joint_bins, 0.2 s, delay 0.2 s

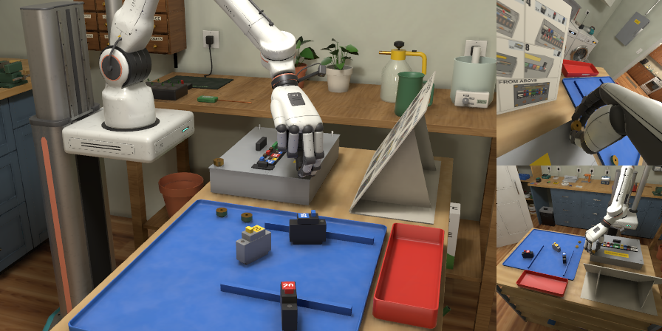R joints 8 20 113 -64 36 79, 636 -165 97, -1 0 -100, 60 -80 -1, 20, tips 21 45 177, 33 86 178, 8 85 178, -14 59 81, -31 59 73. Torso joints 578. Base. Camera 953 -1416 599, -32 88 -36, 94 34 -2

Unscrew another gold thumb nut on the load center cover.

119 149 95 131 195 153 71 128 125 128 128 133 128 128 132 128 128 128 131 128 127 132 128 128 128 128
